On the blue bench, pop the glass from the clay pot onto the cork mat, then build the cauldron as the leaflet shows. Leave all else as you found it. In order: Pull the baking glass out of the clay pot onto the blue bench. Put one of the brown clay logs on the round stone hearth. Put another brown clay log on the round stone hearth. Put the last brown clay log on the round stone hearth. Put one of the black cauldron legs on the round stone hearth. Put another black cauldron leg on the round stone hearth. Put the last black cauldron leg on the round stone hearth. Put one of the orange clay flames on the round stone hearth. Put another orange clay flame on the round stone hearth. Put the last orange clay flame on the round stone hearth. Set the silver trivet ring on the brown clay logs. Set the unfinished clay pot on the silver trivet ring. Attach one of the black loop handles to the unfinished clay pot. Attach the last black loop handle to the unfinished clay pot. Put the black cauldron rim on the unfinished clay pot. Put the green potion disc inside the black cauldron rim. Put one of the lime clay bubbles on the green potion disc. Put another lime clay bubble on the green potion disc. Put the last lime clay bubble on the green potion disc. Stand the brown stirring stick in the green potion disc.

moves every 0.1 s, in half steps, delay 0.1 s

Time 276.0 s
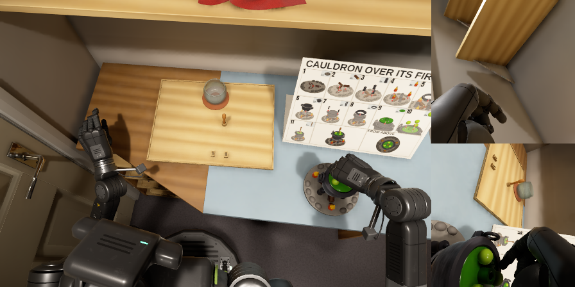C568 R579701304526586544414501551016t515525624i515569626m506543570r490540562l479539556e584686202 L399694346475524594509597477022t515479624i515428625m507457574r490460566l478461560e377756245

Rm500500502r500500502
Rm500500502r500500502
Ri500499500r500500502l500500502
R495492499r500500502
R490476490r500500502
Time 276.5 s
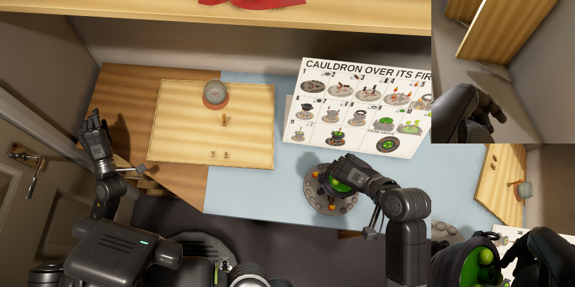C568 R579701304526586544414501551016t515526624i515570625m506543574r490540565l478539558e584686202 L399694346475524594509597477022t515479624i515428625m507457574r490460566l478461560e377756245

R480466489500502500500l501500501
R455476510498504504500
R431492537494506506500t500501500i500498500
R418502554491508508500t500504500
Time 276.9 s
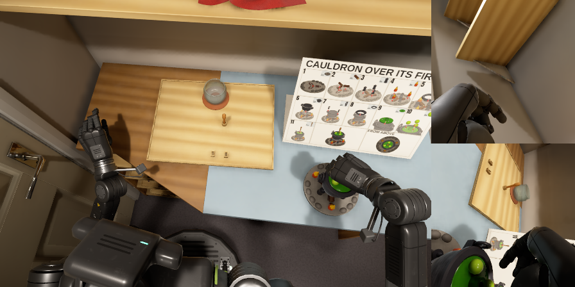C568 R574696303526586543414500552016t515526624i515569625m506543574r490540566l479539559e585685203 L399693346475524594509597478022t515479624i515428625m507457574r490460566l478461560e377756245

R409504559489510509500t499500500i500501500
R406506561488512511500t500501500i500499500
R408506560488512511500t500505499i500495499m500500499r500500499l500500499
R410506561486512512500t500499500i500498500m500500501r500501500l500500501
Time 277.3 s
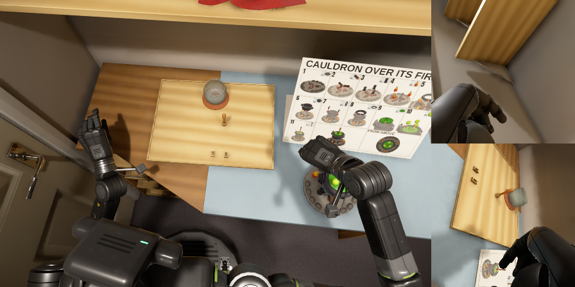C568 R556698315523591534418499558014t515527624i515569625m506543574r490540566l479539560e588679219 L399694346475524594509597477022t515479624i515428625m507457574r490460566l478461560e377756245

R412506560486514512500t500502500i500498500m500501500r500500499l500500499
R410508561486514512500t500497501i500501501m500501501r500500501l500500501
R409508559487514514500t500498500e485476601
R409506559487514514500
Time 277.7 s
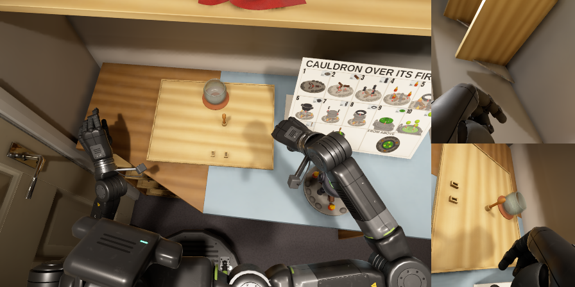C568 R535700329516597520425498567012t515528625i515567625m506544574r490540566l479539560e587674246 L399694346475524594509597477022t515479624i515428625m507457574r490460566l478461560e377756245

R411504558488514511500
R411510558486514512500
R412510560488514511500l500500499
R411510558488512511500
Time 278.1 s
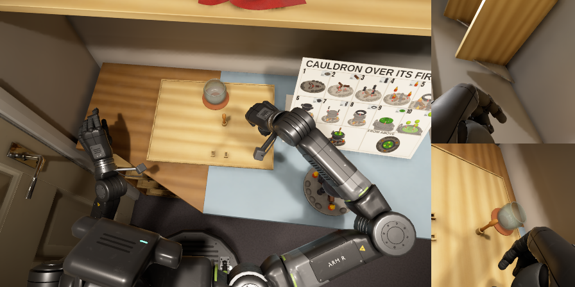C568 R516702342508599509433499574014t515527624i515567626m506544574r490540567l479539560e579670267 L399694346475524594509597477022t515479624i515428625m507457574r490460566l478461560e377756245

R414510554490510510500e448486578
R424510548493508508500
R439508538497506506500
R457508525498504504500
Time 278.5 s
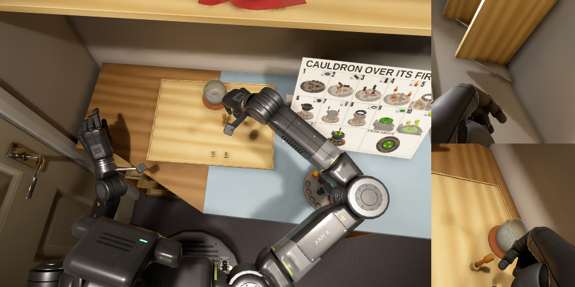C568 R500705352503600502438500578014t515527624i515567626m506544574r490540567l478539559e570668280 L399694346475524594509597477022t515479624i515428625m507457574r490460566l478461560e377756245

R472506516499504503500
R488502507
hold
hold
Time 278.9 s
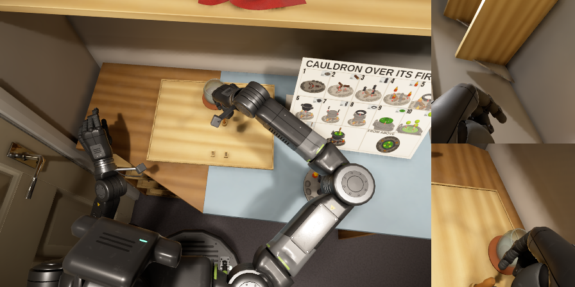C568 R494707356500600500440500580014t515527624i515567626m506544574r490540567l478539559e566669285 L399694346475524594509597477022t515479624i515428625m507457574r490460566l478461560e377756245

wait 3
R500498496
hold
hold
R500516496
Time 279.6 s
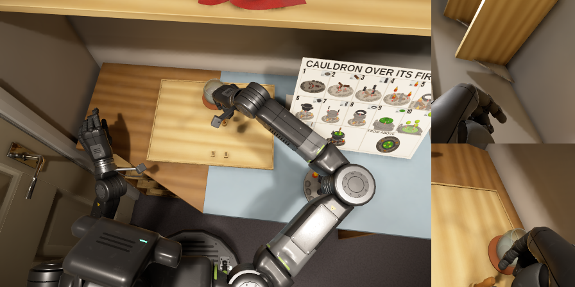C568 R494707356500600500440500580014t515527624i515567626m506544574r490540567l478539559e566669285 L399694346475524594509597477022t515479624i515428625m507457574r490460566l478461560e377756245

R501532495498498501500
R501534495
R501522497500500500500
R499510498
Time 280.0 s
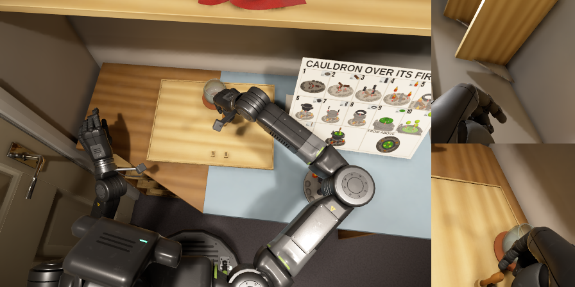C568 R494713355500600500439500580014t515527624i515567626m506544574r490540567l478539559e567672284 L399694346475524594509597477022t515479624i515428625m507457574r490460566l478461560e377756245

hold
hold
Rt500504500i500494500
R499498498
Rt500504500i500494499
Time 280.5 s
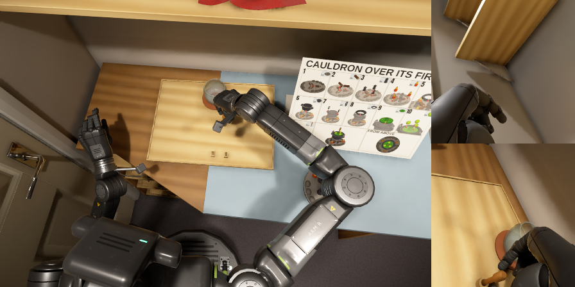C568 R494714356500600500440500580009t515529624i515563626m506544574r490540567l478539559e567672284 L399694346475524594509597477022t515479624i515428625m507457574r490460566l478461560e377756245

Rt500503500i501494499
Rt500503500i501495500
Rt500503500
Rt499500500i499500500
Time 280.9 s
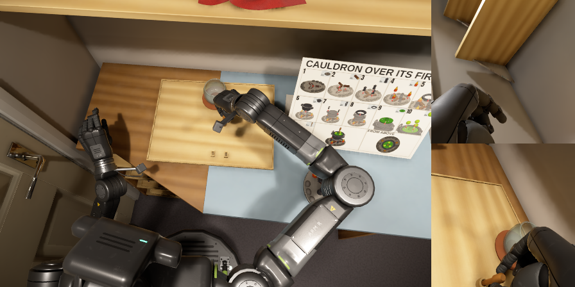C568 R494714356500600500439500580004t515532624i516558626m506544574r490540567l478539559e567672284 L399694346475524594509597477022t515479624i515428625m507457574r490460566l478461560e377756245

Rt500504499i500496498m500500499r500500499
Rt501508498i501492497m500500497r500500497l501501498
Rt502511496i502490496
Rt501510497m500500497r500500497l501501497
Rt501510497i502490497m500500497r500500497
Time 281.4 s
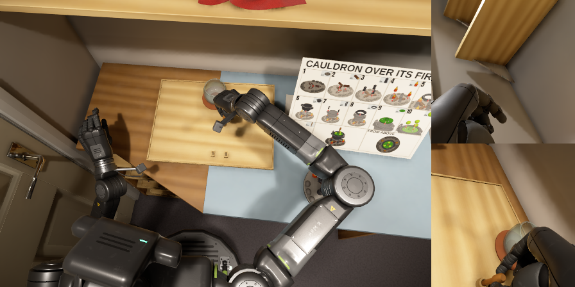C568 R494714356500600500439500580002t515533624i516557625m506544572r490540564l479540558e567672284 L399694346475524594509597477022t515479624i515428625m507457574r490460566l478461560e377756245

Rm500500497r500500497l500500498
Rm500500497r500500497l500500498
Rm500500497r500500497l500500498
R499486498
